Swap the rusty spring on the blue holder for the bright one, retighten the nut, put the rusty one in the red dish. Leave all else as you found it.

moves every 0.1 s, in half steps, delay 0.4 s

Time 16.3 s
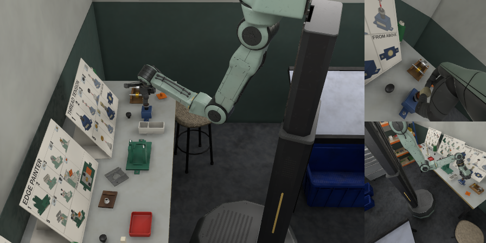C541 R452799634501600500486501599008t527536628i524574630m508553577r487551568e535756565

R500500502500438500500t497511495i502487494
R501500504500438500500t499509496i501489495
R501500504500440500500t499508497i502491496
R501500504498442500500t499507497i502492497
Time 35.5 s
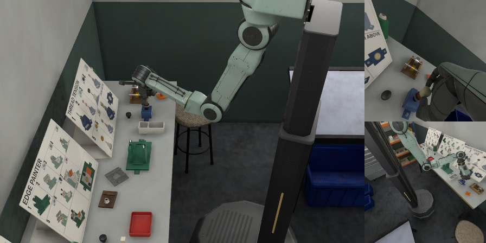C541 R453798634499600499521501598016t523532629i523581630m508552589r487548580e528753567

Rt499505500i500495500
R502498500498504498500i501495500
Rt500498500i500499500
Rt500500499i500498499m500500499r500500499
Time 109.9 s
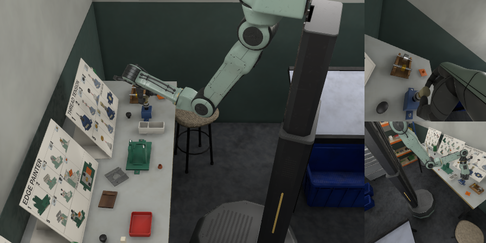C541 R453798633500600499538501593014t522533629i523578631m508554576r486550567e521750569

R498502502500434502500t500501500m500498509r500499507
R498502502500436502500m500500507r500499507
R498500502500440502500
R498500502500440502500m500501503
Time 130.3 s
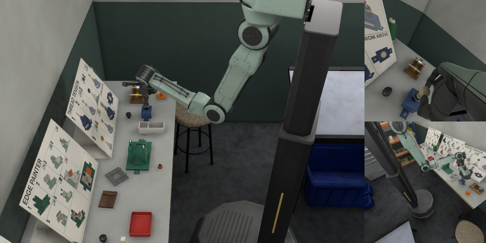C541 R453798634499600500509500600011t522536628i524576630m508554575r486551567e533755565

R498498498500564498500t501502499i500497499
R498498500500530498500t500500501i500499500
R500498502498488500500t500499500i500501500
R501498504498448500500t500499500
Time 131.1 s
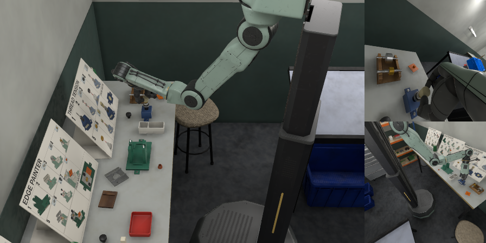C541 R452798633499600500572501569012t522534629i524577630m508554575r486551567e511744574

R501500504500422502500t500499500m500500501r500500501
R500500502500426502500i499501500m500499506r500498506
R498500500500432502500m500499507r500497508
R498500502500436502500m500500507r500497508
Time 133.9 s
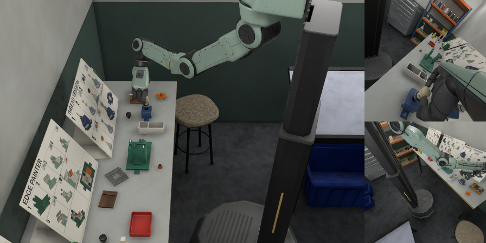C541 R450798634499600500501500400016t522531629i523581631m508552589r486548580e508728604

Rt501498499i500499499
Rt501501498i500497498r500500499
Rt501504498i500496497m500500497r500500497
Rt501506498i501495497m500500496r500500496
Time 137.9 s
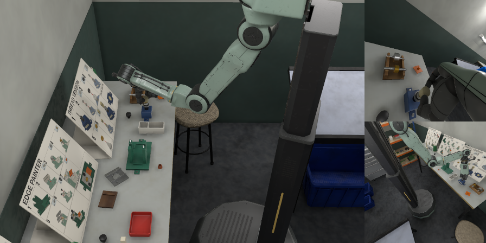C541 R453798633499600501570500571010t522536628i524576630m508554576r486552568e515747572

R502500502500420500500t501499500i500501500
R503500504500418500500t500497500i500503500
R501502504500418500500t500496500
R501502504500420502500
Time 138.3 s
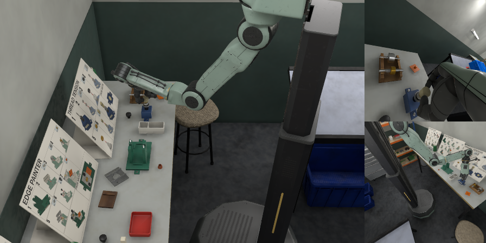C541 R452798633500600500568500573012t522534628i523577631m508554576r486552568e511745574

R500500502500424502500t499500500i500501500m500499506r500498505
R500500502500430502500t500501500m500499507r500499506
R498500502500434502500m500500507r500499506
R498500502501436504500m500500507r500499506
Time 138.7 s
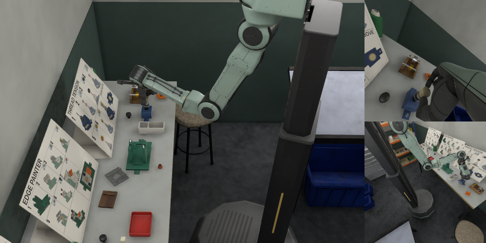C541 R453798634501600499513501599017t523531629i523580631m508554576r486552568e527753567

R498500500501438504500m500500506r500498505
R498500500500440502500m500499505r500498504
R498500500500442502500
R496500503498442502500r500500501
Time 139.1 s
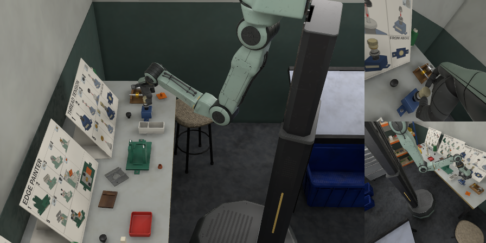C541 R453798634501600500460501592017t522531629i523581631m508553583r486550574e539757564

R498500502498440500500r500500501
R498500502500440500500
R498500500498440500500
R496498501498438500500
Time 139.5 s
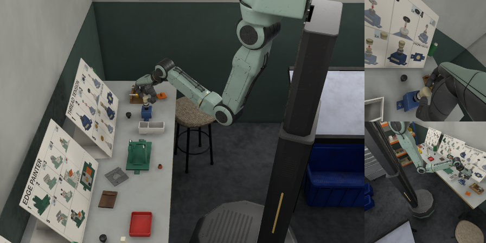C541 R452798634500600500423500564016t523531629i523581631m508552589r486548579e543758565

R496500501498432500500
R498500500498428500500
R498500498498426500500
R498500498498420500500
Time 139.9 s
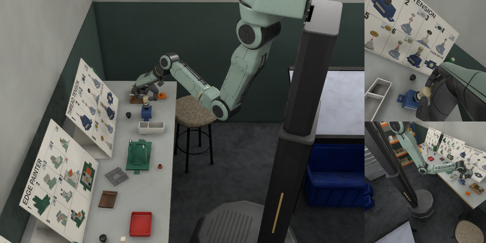C541 R452798635501600500403501522016t523531629i523581631m508552589r486548580e541756571

R498498498498416498500
R498498498498416498500
R497498496498416498500
R497498496498414498500
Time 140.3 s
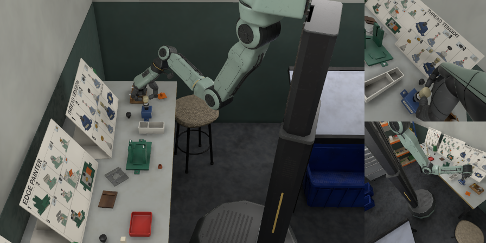C541 R451799634500600501406500466016t523531629i523581631m508552589r486548580e534752582

R499498496500414498500
R499498496500418498500
R499498496500418498500
R501498496500418498500i500499500
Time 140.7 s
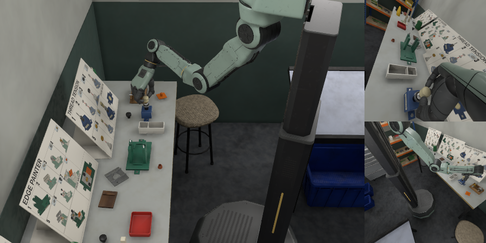C541 R450799634499600501446500416016t523531629i523581631m508552589r486548580e522741596

R501496496499440496500t500504500i500496500
R501496496501472496500t500505500i500495500
R502498498502494498500i501495500
Rt500498500i501495500
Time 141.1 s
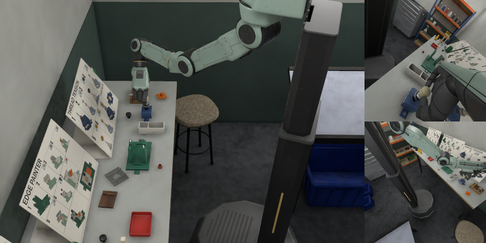C541 R450799634499600500508500400016t523531629i523581631m508552589r486548580e506726605

Rt500499499i500499499
Rt500502499i500497498m500500499r500500499
Rt501506498i501496497m500500496r500500496
Ri501495498
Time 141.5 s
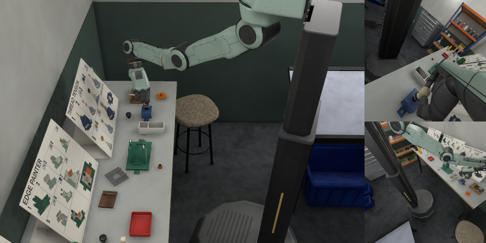C541 R450798633500600500527500404011t522534629i524576631m508552589r486548580e499719606

Rt501506498i501494498m500500496r500500496
R500498500500522500500t501511496i502489495m500500496r500500497
R500500502500556500500t502517493i503484492m500500496r500500497
R501500504500576500500t502518492i503483491m500500496r500501497
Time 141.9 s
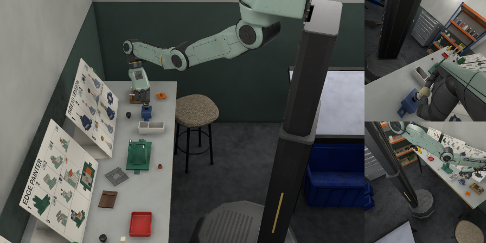C541 R451798633500600500527500404011t522534628i524575630m508552587r486548577e499719606

R501500504500582500500i503482491m500500496r500501497
R500498502500568502500t503518492m500500496r500501497
R502498500500546502500r500501497
R502498500500530502500m500501498r500501497
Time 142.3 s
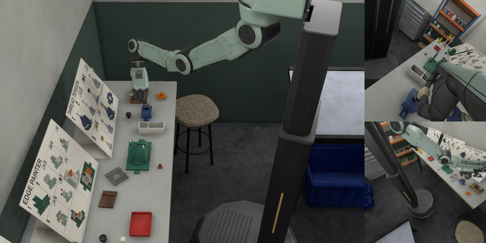C541 R450798633501600500499500400009t522536628i524574630m508552582r487548573e504724606

R502500500500526502500
R502500500500528500500m500501499r500502499
R500498498500490500500
hold
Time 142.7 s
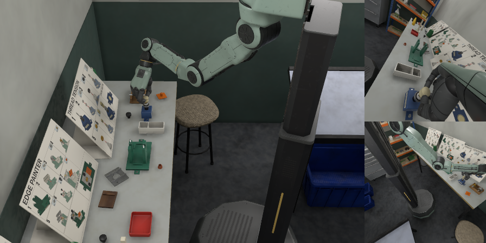C541 R450798634501600500456500410009t521536629i525574631m508552577r486550569e516736601

hold
hold
hold
R502500500500532500500
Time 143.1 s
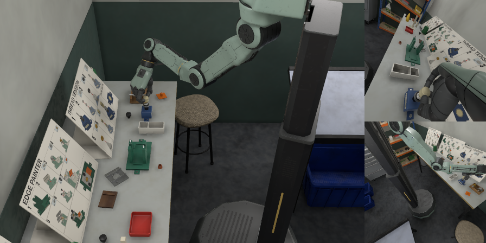C541 R450798634501600500452500412009t522536629i525574631m508554576r486552568e518738599

R502500502500566500500
R504498501502576500500
R504498501502576500500
R504500501500576500500
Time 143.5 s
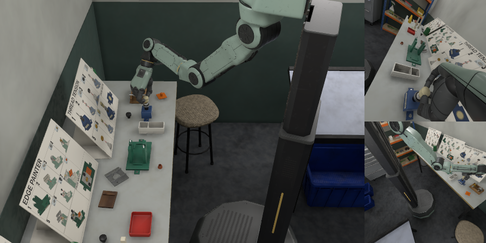C541 R450798634501600500450500414009t522536629i525574631m508554576r486552568e517737600

R504500501500576502500
R506498499502574502500
R506498499502572500500
R504500499502570500500
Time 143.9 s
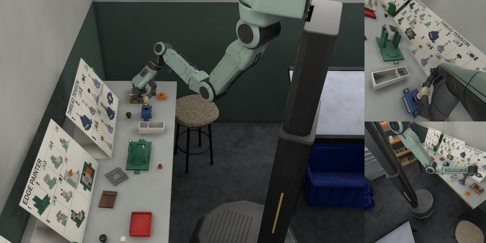C541 R451798635501600499411501455009t521536629i525574631m508554576r486552568e529747589

R504500499502568500500t505518492
R506498497502566500500
R506498497502562500500
R504500497502560500500
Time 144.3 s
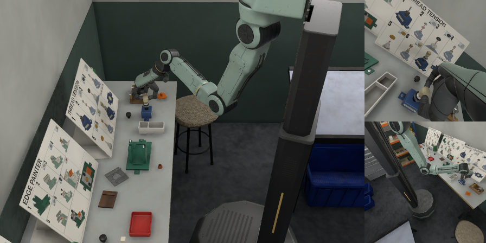C541 R451798635501600499401501510009t521536629i525574631m508554576r486552568e538754576

R503500495502558500500
R503498495502556500500
R503500495500556500500
R503500495500556500500
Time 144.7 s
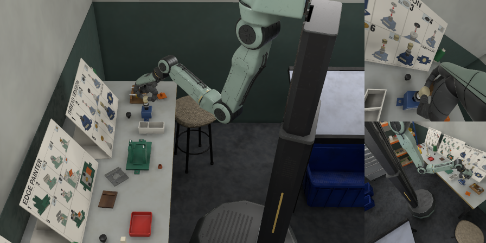C541 R452798635500600499417501556009t523536629i525574631m508554576r486552568e543757567

R503498495502556498500
R501498496502556498500
R501500496500556498500
R501498496500558498500
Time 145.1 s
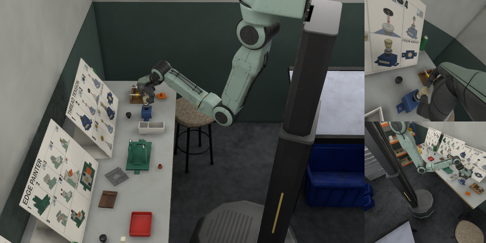C541 R453798635499600499449501586009t523536629i525574631m508554576r486552568e543758564

R501498496500558498500
R501500496500558498500
R501498496500558498500
R501498496500554498500
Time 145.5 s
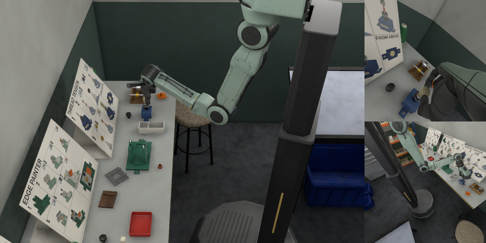C541 R453798634499600499490501599009t521536629i526574631m508554576r486552568e537756564

R499498496500538500500
R496498499500524498500t508517492
R500500500500498500500
hold
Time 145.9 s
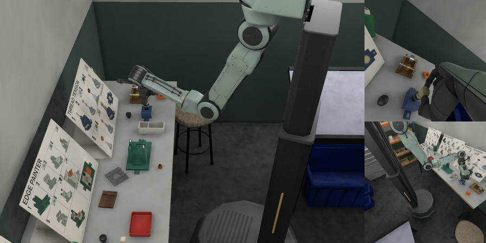C541 R453798633499600500533501594008t520537629i526574631m508554576r486552568e527753567

hold
hold
hold
R496500499500524500500
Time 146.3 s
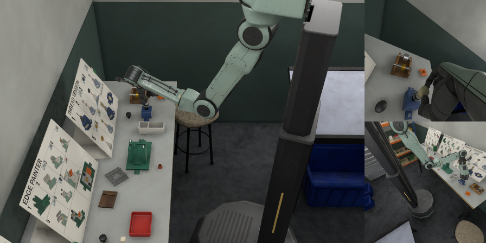C541 R454798633499600500542500591008t521537628i526573630m508554576r486552568e523751568

R495500497500548500500
R493500497500556500500
R490498499500552498500
R490498501498532498500t508517492i501485492
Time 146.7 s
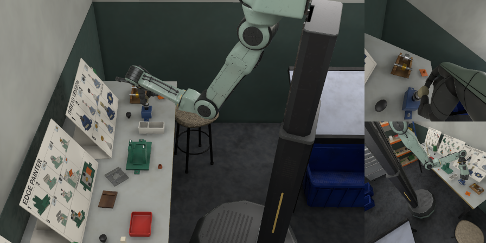C541 R454798633498600500544501590008t521537628i526573630m508554576r486552568e524752568

R490498503498512500500
hold
Rt508515493i502487494
R498502502
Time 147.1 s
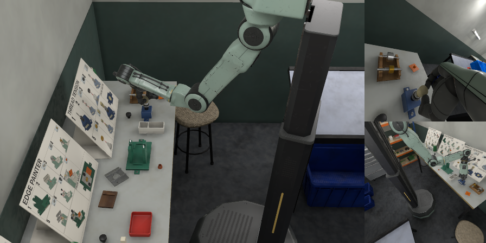C541 R454799632499600501574500567006t520538628i525572630m508554576r486552568e514746572

hold
hold
hold
R498502502500500500500
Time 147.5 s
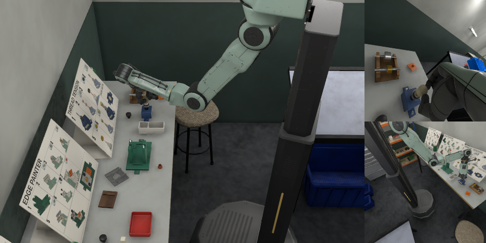C541 R454799631499600501576500565004t522539628i524571630m508554576r486552568e513745573

hold
R499500504t505517492i503486493r500500499
hold
R497500507
Ri502485493
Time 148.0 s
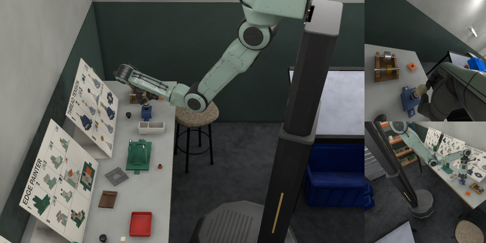C541 R455799631499600501576500566003t524540627i524570629m508554576r486552568e514746572

hold
R493500509t502511495i500490495
R486498514t500503499i499497499
R483496519t500500499i499501500
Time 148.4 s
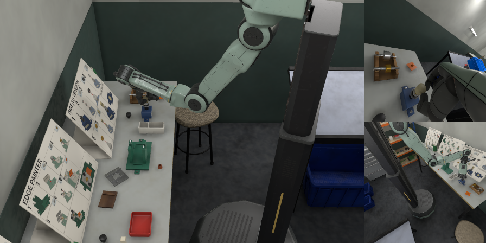C541 R455799630499600501576500565002t525540628i526569630m508554576r486552567e514746572

Rt502499500
R484498514t503499500i501501499
R482500515t503499500
R484500514498488500500t504497500i500502498
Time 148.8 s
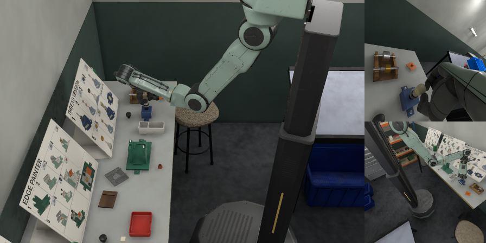C541 R455799630499600501576500565002t523540628i526568630m508554576r486552567e514746572

R488500514498456500500t503493500i499506498m500499505r500498505
R494500511500428500500t502491501i498507498m500498508r500497507
R499500506500418500500t500492500i498506498m500498509r500497509
R502500502500418500500t498498499i498503500m500500507r500499507
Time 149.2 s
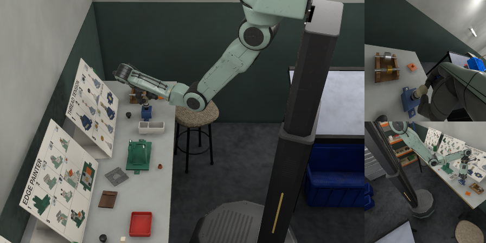C541 R454799631499600501576500565008t522537629i526574632m508554576r486552567e512745573

R502500502502422502500t498503499i499500501m500501505r500500505
R501500504502428502500t498503500i499500501m499501504r500500504
R500500502500456502500t499505500i500496501
R500500500500484502500t499504500i500495500m500500501
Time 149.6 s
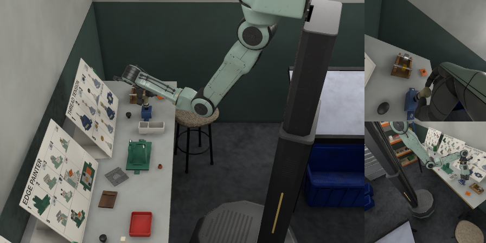C541 R452799634499600499539501592020t525528629i524582629m508552584r487549574e523751569

hold
R500500500500502500500t500502500i501495500
R500500500t500497500i501495500
Ri500498500
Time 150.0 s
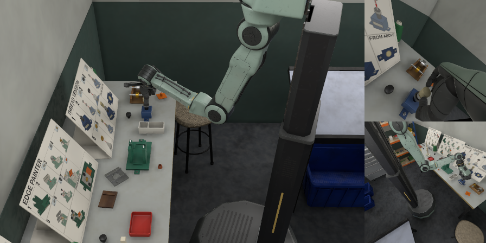C541 R452798634499600499491501600017t523531629i523582630m508552589r487549580e535756565

Rt501505498i501495497m500500499r500500498
Rt501513495i502489494m500499496r500500496
Rt502518493i503484491
Rm500500496r500500496
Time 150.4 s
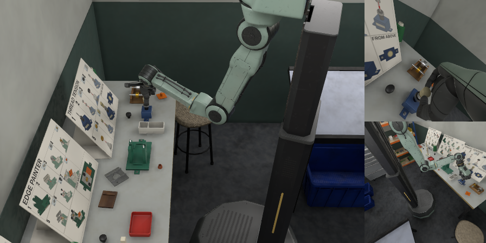C541 R452798634499600499490501600012t522533629i524576631m508552589r487548580e535756565

Rt501516494i503483492m500500496r500500497
R498498498m500500496r500500497
Rm500500496r500501497
Rt502516493m500500496r500501497
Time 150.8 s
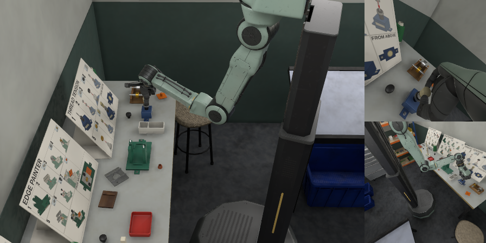C541 R452799634499600499490501600009t523535627i524575629m508552586r487549577e535756565

hold
Rm500500497r500501497
R500500500500512500500
R500500498500532500500m500501498r500501497
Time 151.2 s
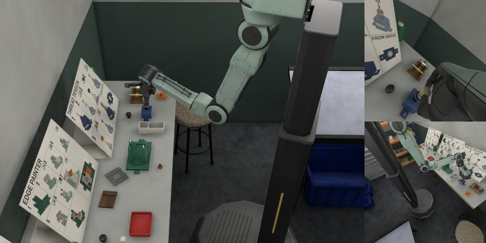C541 R452799634499600499490500600008t522536628i524575630m508552582r487549573e535756565

R500500498500546500500
R499500496500550500500
R501500496500550498500m500501499r500501499
R501500496500552498500
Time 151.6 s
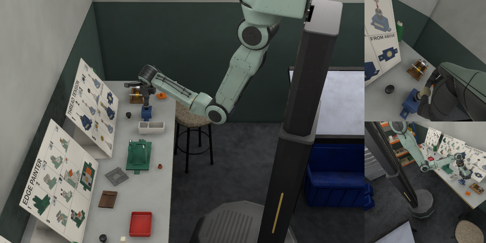C541 R452799634499600500494500600008t522536628i524575630m508552578r486550569e534756565

R501500496498552498500
R501500496498552498500
R503500493500542500500
Rt509515493
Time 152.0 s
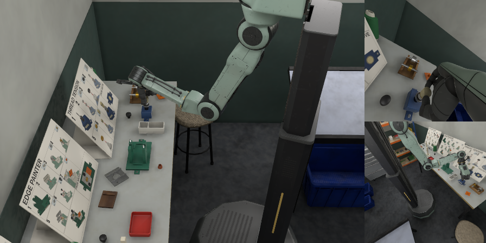C541 R452799634498600500530500595008t518537628i524575630m508553576r486551568e526752567

hold
R501500496
hold
Rt503508497i502491496
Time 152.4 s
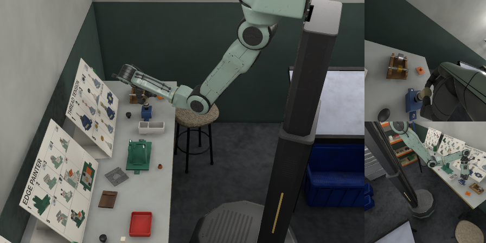C541 R452799634498600501561500579008t516537628i524575630m508554576r486552567e516748571

Rt499500500i500499500
Rt499499500i500501500
Rt500499500
R498490500498502498500t501499500
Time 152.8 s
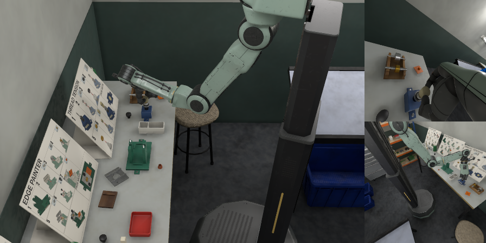C541 R453799633499600501563500578008t520537628i524575630m508554576r486552567e516747571

R498468500t501498500i500500499
R501458482500490498500t501497499i500501499
R511468448500470498500m500500501r500500501
R521484420500454498500t502500500i500502500m500499506r500498506
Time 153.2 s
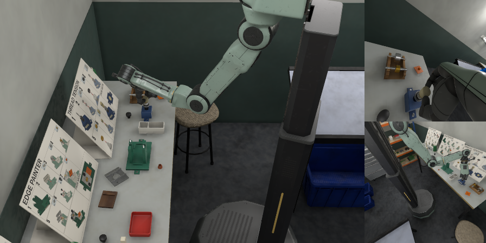C541 R452798633499600501563500578011t518536628i523577631m508554576r486552567e516747571

R525494405500446498500m500500507r500497508
R525500397500442500500t502501501m500500507r500497508
R525502395500442500500i500501501m500500507r500499506
R525502395500442500500m500499506r500500504
